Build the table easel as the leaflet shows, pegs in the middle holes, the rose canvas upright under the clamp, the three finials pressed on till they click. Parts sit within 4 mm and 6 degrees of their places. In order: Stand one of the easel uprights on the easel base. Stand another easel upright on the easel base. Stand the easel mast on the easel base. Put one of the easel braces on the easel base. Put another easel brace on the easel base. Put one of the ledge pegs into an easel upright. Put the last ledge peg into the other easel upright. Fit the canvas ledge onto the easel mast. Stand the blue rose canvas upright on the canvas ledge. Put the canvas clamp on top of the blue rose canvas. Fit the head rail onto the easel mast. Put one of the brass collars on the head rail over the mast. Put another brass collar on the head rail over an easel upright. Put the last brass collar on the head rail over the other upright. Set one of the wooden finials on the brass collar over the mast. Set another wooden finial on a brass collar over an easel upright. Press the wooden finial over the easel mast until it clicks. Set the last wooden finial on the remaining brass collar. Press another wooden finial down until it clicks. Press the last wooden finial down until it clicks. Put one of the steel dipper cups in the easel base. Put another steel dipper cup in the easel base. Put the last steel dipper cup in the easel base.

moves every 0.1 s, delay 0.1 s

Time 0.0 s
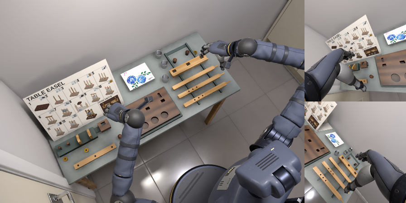C567 R571771414500600500424500565096t515488623i521606624m504606625r487607622l472604602e668728379 L468782350500600500576500435096t515512623i521394624m504394625r487393622l472396602e473768262

hold
B505500497
B517500490
B532499480
B545499473
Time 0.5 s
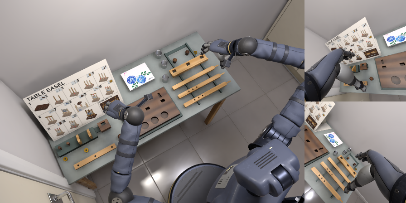C567 R571770415500600500425500566096t515488623i521606624m504606625r487607622l472604602e667728380 L467781353500600500575500434096t515512623i521394624m504394625r487393622l472396602e471768265

R498503504 B551499471
B549499471
B541499474
B529499482
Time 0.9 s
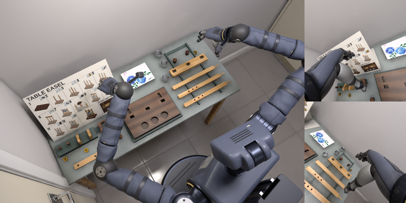C567 R568771435500600500432501573096t515488623i521606624m504606625r487607622l472604602e661728388 L458783383501600500568499427096t515512623i521394624m504394625r487393622l472396602e456768291

R502498497 B514500492
hold
hold
hold
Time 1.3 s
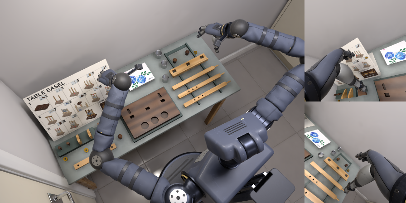C567 R568771439500600499433500574096t515488623i521606624m504606625r487607622l472604602e660728391 L457782390500600500567499425096t515512623i521394624m504394625r487393622l472396602e451768301

hold
R499501502
hold
hold
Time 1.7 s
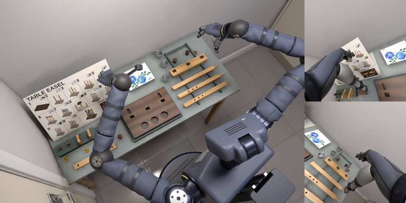C567 R568771439500600500433500574096t515488623i521606624m504606625r487607622l472604602e660728391 L457782389500600500567500426096t515512623i521394624m504394625r487393622l472396602e451768300

hold
hold
hold
hold
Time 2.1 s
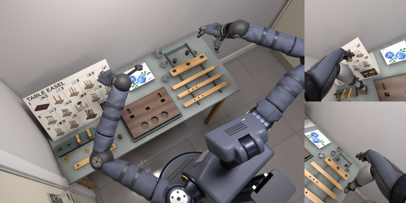C567 R568771439500600500433500574096t515488623i521606624m504606625r487607622l472604602e660728391 L457782389500600500567500426096t515512623i521394624m504394625r487393622l472396602e451768300

R500500499e501497501 Le500498499
Re501495502 L500501500e499496498
R500501500e501493502 Le499495497
Re502492503 Le499494497
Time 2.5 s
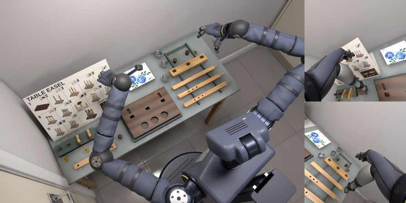C567 R568771438500600500433500574096t515488623i521606624m504606625r487607622l472604602e660727391 L457782389500600500567500426096t515512623i521394624m504394625r487393622l472396602e451767300

Re502490503 Le499492496
Re502489503 Le499492496
Re501488503 L500500499e499492496
Re501488503 Le500491496
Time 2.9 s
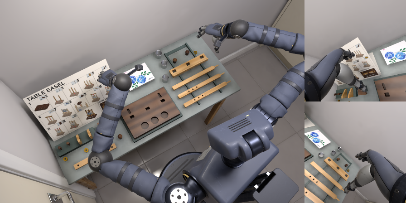C567 R568771439500600500433500574096t515488623i521606624m504606625r487607622l472604602e660722393 L457782389500600500567500425096t515512623i521394624m504394625r487393622l472396602e451763299

Re501489503 Le500491496
Re501490503 Le500492497
Re500492502 L500499500e500493497
R500499500e500493502 Le500495498
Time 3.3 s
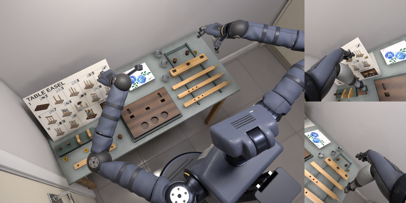C567 R568771439500600500433500574096t515488623i521606624m504606625r487607622l472604602e661717394 L457782389500600500567500426096t515512623i521394624m504394625r487393622l472396602e451759297

Re500495501
L500499500
hold
hold
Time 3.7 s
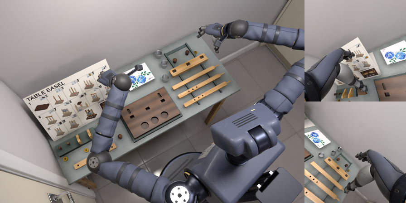C567 R568771439500600500433500574096t515488623i521606624m504606625r487607622l472604602e661715395 L457782389500600500567500426096t515512623i521394624m504394625r487393622l472396602e451758296

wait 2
Li501500500r500505501
Lm501500500r500528499l501515506
Li502500500m502500500r501560477l505546502
Lr502558452l507563477
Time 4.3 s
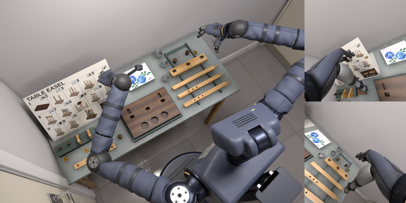C567 R568771439500600500433500574096t515488623i521606624m504606625r487607622l472604602e661715394 L457782389500600500567500426096t515512623i522395624m504394625r487403623l472399604e451758296

Lr505533448l506546454
Ll504518458
Lr500500489l500500480
Ll500499494
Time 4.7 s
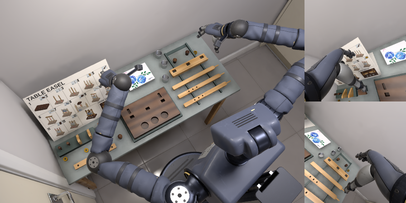C567 R568771439500600500433500574096t515488623i521606624m504606625r487607622l472604602e661715394 L457782389500600500567500426096t515512623i523394624m506394625r490460568l479462564e451758296

Lt500494501i501510501m500507500r500500499l501500497
L500499500t500488501i501515501m500512500l501500498
Lt500488501i500513500m500512500
L500499500t500487500i500511500m500512500
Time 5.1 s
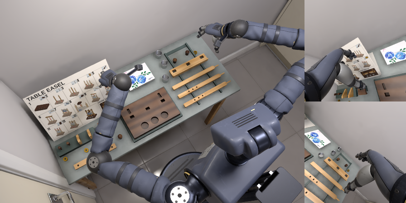C567 R568771439500600500433500574096t515488623i521606624m504606625r487607622l472604602e661715394 L457782389500600500567500426084t515503624i524407625m506403625r490460566l479461560e451758296

Lt500488500i500512500m500512500
Lt500487500i500513500m500512500
Lt500488500i500512500m500512500
Lt500489500i500512500m500512500
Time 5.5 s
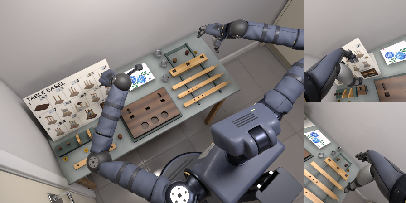C567 R568771439500600500433500574096t515488623i521606624m504606625r487607622l472604602e661715394 L457782389500600500567500426054t515488624i524422625m506418625r490460566l479461560e451758297

Lt500490500i500505500m500512500
Lt500491500i500505500m500505500
Lt500497500i500503500m500505500
Lt500497500
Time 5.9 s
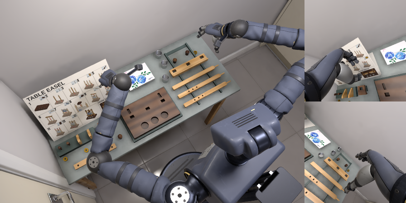C567 R568771439500600500433500574096t515488623i521606624m504606625r487607622l472604602e661715394 L457782389500600500567500426032t515477624i524431625m506429625r490460566l479461560e451758297

Lt500497499i500502499m500503499
L500501500501499499500t500499500i500501500m500501500
L499503501503498498500t500497500i500502500m500502500
L498506503505496497500t501492498i499504499m500504499r500500497l500500498e502513497
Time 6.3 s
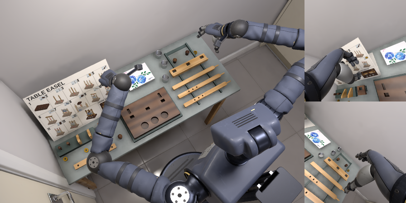C567 R568771439500600500433500574096t515488623i521606624m504606625r487607622l472604602e661715394 L457782389501600501567500426027t515474624i524433625m506432625r490460566l479461560e451758296

L497509503508493496500t500499500i500499500m501500500r499500500l500500499e504520497
L495512504510491495500l500500501e504524493
L492514503512489494500t499504501m500498501r500500501l500500501e505528490
L489515502514486492500e508533488
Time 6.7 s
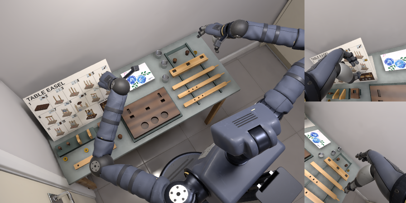C567 R568771439500600500433500574096t515488623i521606624m504606625r487607622l472604602e661715395 L456786391507599514575504435024t515472624i524433625m507433625r490460566l479461560e452766294

L485517499516483492500e510536485
L481519495517481492500e512538481
L477521490517480491500e515539478
L472522484517479492500e518539475
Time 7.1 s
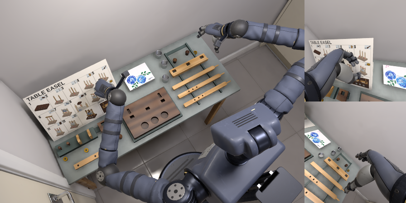C567 R568771439500600500433500574096t515488623i521606624m504606625r487607622l472604602e661715395 L449794391512591541591506458026t515473624i524433625m506433625r490460566l479461560e456781288

L469523478517477493500e520538472
L467524471516476494500e522536470
L466524465515476495500e524533469
L466524459514477497500e525529467
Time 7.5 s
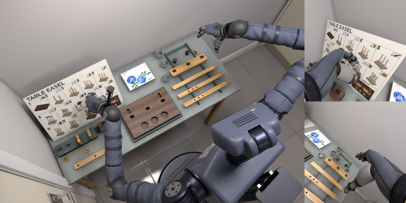C567 R568771439500600500433500574096t515488623i521606624m504606625r487607622l472604602e661715395 L434803381503576565600502493026t515473624i524433625m506433625r490460566l479461560e465798276

L468523455513478499500e525525467
L470521452511479500500e524521468
L473518452509481502500e523517470
L477515454508483503500
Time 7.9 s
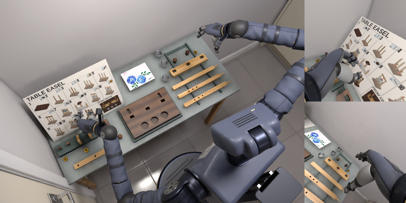C567 R568771439500600500433500574096t515488623i521606624m504606625r487607622l472604602e661715394 L421812364484564575597499522026t515473624i524433625m506433625r490460566l479461560e476809261

L482512457506485503500
L486510462505488503500
L489507470504491503500
L493505478502494502500
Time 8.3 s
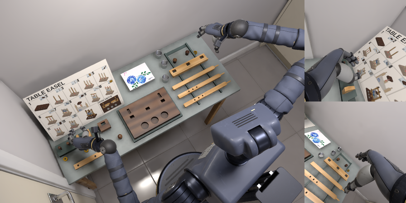C567 R568770439500600500433500574096t515488623i521606624m504606625r487607622l472604602e661715394 L411817343463555575589499545026t515473624i524433625m506433625r490460566l479461560e484813250

L496503487501496501500
L498501494
hold
hold
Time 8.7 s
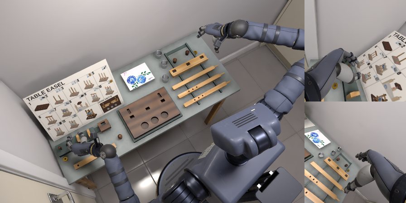C567 R568770439500600500433500574096t515488623i521606624m504606625r487607622l472604602e661715394 L409818338458553574587500549026t515473624i524433625m506433625r490460566l479461560e487814246

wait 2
Ri501500500r500487501l500497502
Ri502500500m501500500r500460494l502476507
Ri502500500m502500500r502439468l506444494
Rm502500500r503450451l507439465
Rr502476453l504463454
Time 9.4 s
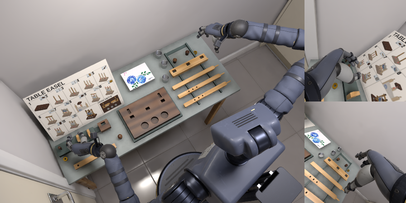C567 R568771439500600500433500574096t515488623i523605624m505606625r487564613l474575609e661715394 L409818338458553574587500549026t515473624i524433625m506433625r490460566l479461560e487814246

Rl501491465
Rr500500491l500500488
Rt500501501i501497501m500498500l501501495
Rt500510501i500487501m500490500
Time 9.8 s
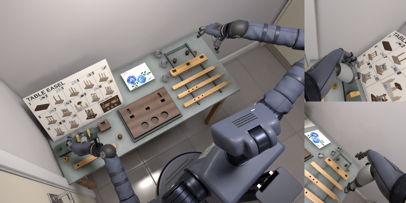C567 R568770439500600500433500574096t515488623i523606624m506606625r490540567l478538562e661715394 L409818338458553574587500549026t515473624i524433625m506433625r490460566l479461560e487814246

R500499499t500512501i500485501m500488500
Rt500515501i500489500m500488500
R500499500t500513500i500490500m500488500
Rt500513500i500489500m500488500
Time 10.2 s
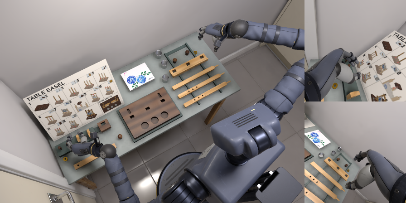C567 R568770438500600500433500574077t515500624i523591626m506594625r490540567l479539560e661715394 L409818338458553574587500549026t515473624i524433625m506433625r490460566l479461560e487814246

Rt500513500i500489500m500488500
Rt500512500i500489500m500488500
Rt500509500i500495500m500490500
Rt500502500i500495500m500495500
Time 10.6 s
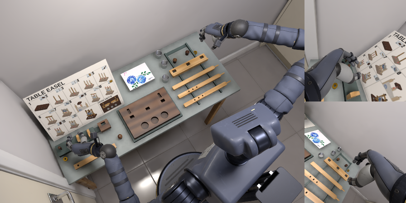C567 R568770439500600500433500574051t515514624i523579626m506581625r490540567l479539560e661715394 L409818338458553574587500549026t515473624i524433625m506433625r490460566l479461560e487814246

Rt500502500m500497500
Rt500503499i500496499m500498499r500500499l500500499
R500501500t500499500i500499500m500499500
R501504499t500506499i500497499m500497499
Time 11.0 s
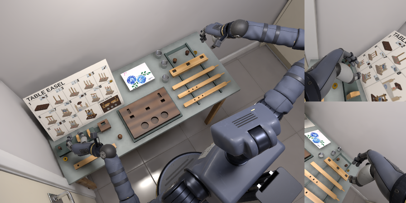C567 R568770439500600500433500574037t515521624i523572625m506573625r490540566l479539560e661715394 L409818338458553574587500549026t515473624i524433625m506433625r490460566l479461560e487814246

R502509498500499499500t500500501i501500500m501500500e502511503
R503514498i500501500l500500501e504518504 L500500500
R504520497499498499500m500501501e506524504
R505526495t500499500e508530503
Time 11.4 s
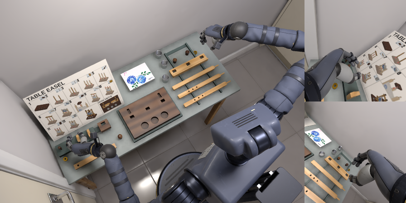C567 R569774438501600500433501574034t515522625i524571625m507572625r490540566l478539559e662719395 L409818338458553574587500549026t515473624i524433625m506433625r490460566l479461560e487814246

R506530493499498499500e508536502
R506532491499498499500e508540500
R505534489500498499500
R504535487e506550495
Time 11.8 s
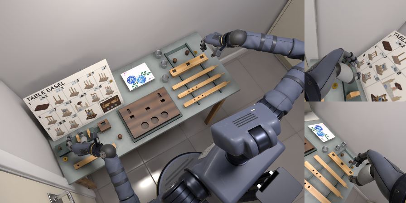C567 R571787435502600498430503572036t515521625i523572625m506572626r490540566l478539560e665735396 L409818338459553574587500549026t515473624i524433625m506433625r490460566l479461560e487814246

R504536485500499500500e506554490
R505536484500500500500e505554485
R504533482501501500500e503554481
R503531481501502501500e500553477
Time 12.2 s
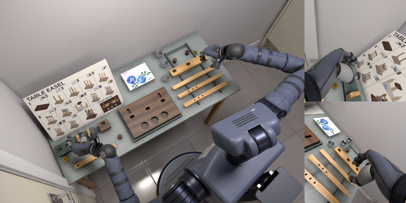C567 R573803429503600498429503571036t515521625i523572625m506572626r490540566l478539560e668758392 L409818338458553574587500549026t515473624i524433625m506433625r490460566l479461560e487814246

R503529480501503501500e499551472
R503526480501505501500e496548469
R503523481501506501500e494545467
R504520481500506500500e492541466
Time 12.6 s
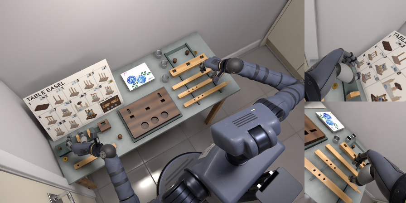C567 R575815420501600500433500574036t515521625i523572625m506572626r490540566l478539560e667781380 L409818338458553574587500549026t515473624i524433625m506433625r490460566l479461560e487814246

R504516482500507500500e491536466
R504514483500507500500e491530466
R504512485500507500500e491525468
R505509487500506500500e491521471
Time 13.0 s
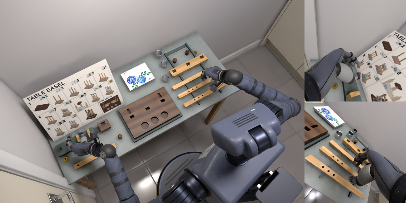C567 R576822413500600500440500580036t515521625i523572625m506572626r490540566l478539560e663797364 L409818338458553574587500549026t515473624i524433625m506433625r490460566l479461560e487814246

R505507489500506500500e492517475
R504505491500505500500e493512480
R503504493500504499500e494508486
R502502496e495505492
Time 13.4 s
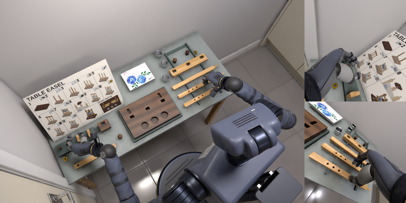C567 R578826407500600500449500586036t515521625i523572625m506572626r490540566l478539560e660805353 L409818338459553574587500549026t515473624i524433625m506433625r490460566l479461560e487814246

R500501498499501500500
hold
R500500501500500500500
hold
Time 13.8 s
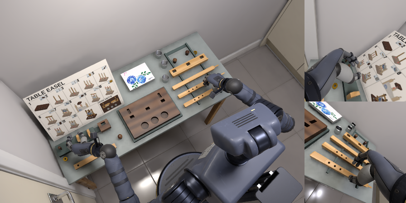C567 R579827406500600500451500587036t515521625i523572625m506572626r490540566l478539560e658806351 L409818338458553574587500549026t515473624i524433625m506433625r490460566l479461560e487814246

hold
R500504500 L502504496
R500511500 L506510490500499500500
R501514500 L509516484
R501513499 L511521480e515501478
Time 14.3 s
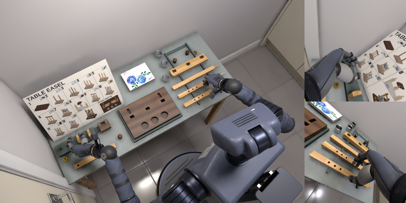C567 R579829406500600500451500587036t515521625i523572625m506572626r490540566l478539560e659806350 L410820336458553574587500549026t515473624i524433625m506433625r490460566l479461560e489815244

R500509499501500500500 L511520481
L509515485
L505510491
L502504496
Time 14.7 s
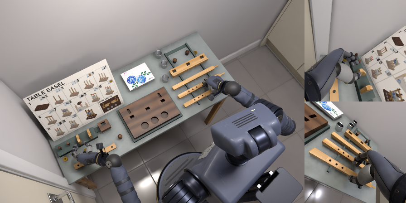C567 R579833406500600500451500587036t515521625i523572625m506572626r490540566l478539560e659807347 L414828329458553574587500550026t515473624i524433625m506433625r490460566l479461560e495815236

hold
L500500500
hold
R500504500
R500511500
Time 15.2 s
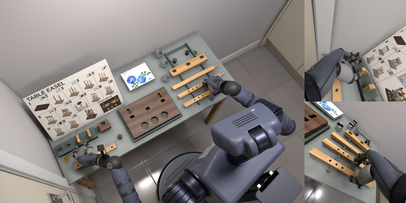C567 R579833406500600501451500587036t515521625i523572625m506572626r490540566l478539560e659807347 L415829327458553574587500550026t515473624i524433625m506433625r490460566l479461560e496815235

R500516500
R500517500
R500516500
R500515500
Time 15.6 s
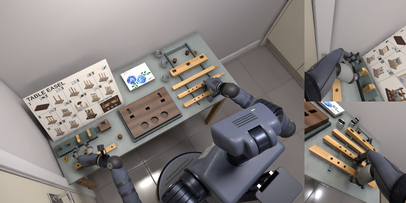C567 R579839406500600500451500587036t515521625i523572625m506572626r490540566l478539560e659807344 L415829327458553574587500550026t515473624i524433625m506433625r490460566l479461560e496815235

R500510499
hold
hold
R500500500t500502500m500499500
